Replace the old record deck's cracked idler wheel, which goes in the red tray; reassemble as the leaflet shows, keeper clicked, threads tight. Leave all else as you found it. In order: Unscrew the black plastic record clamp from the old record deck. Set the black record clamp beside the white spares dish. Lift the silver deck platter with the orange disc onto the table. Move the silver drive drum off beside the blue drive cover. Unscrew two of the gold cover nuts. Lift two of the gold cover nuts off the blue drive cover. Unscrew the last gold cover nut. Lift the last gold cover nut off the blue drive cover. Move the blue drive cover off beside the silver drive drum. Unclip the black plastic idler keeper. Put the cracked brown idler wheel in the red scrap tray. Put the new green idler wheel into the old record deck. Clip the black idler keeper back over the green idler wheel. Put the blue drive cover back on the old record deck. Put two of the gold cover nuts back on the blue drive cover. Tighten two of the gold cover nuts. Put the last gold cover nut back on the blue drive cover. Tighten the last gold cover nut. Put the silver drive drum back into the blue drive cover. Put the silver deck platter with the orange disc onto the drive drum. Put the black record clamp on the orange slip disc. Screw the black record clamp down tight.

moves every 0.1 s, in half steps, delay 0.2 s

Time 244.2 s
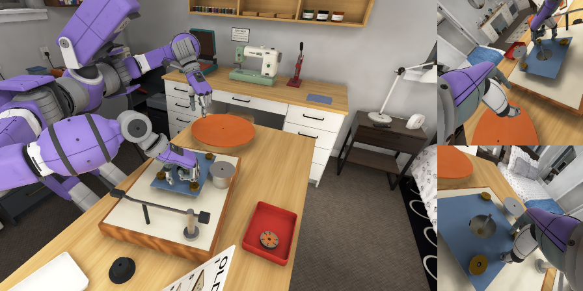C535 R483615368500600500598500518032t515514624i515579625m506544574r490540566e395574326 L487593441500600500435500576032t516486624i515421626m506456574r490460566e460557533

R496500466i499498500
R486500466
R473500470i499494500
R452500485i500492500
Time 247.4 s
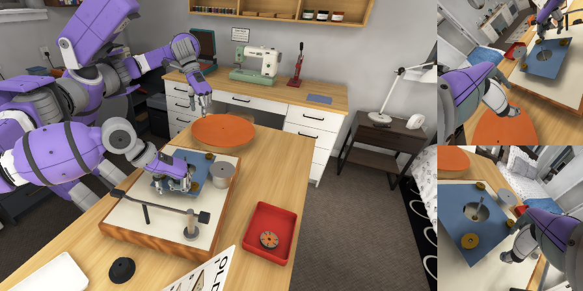C535 R474615363500600500598500517031t515514624i515576625m506544574r490540566e385575323 L486594441500600500435500576032t516486624i515421626m506456574r490460566e460558533

R558500511
R549498479
R528500468
R507500466
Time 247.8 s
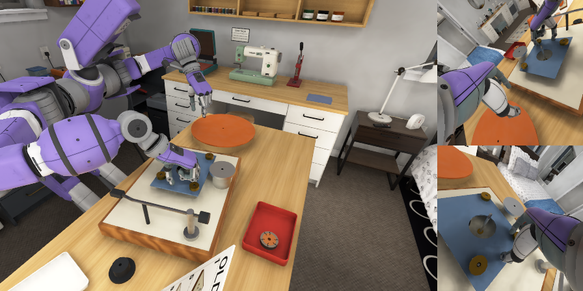C535 R483615368499600500598501518032t515514624i515579625m506544574r490540566e395574326 L487594441500600500435500576032t516486624i515421626m506456574r490460566e460559533

R497500464
R486500466i500496500
R482502471i500494500
R503500482i500493500
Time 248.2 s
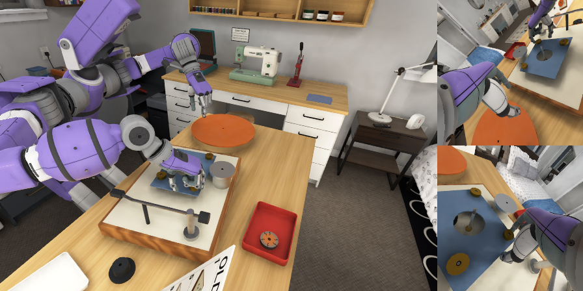C535 R484615361500600500598500518035t515514624i515584625m506544574r490540566e392575325 L487594441500600500435500576032t516486624i515421626m506456574r490460566e460559533

R528500494i500493500
R536500523i500498500
R527502545500496500500i500501500
R514500536501482498500i500502500e520494508
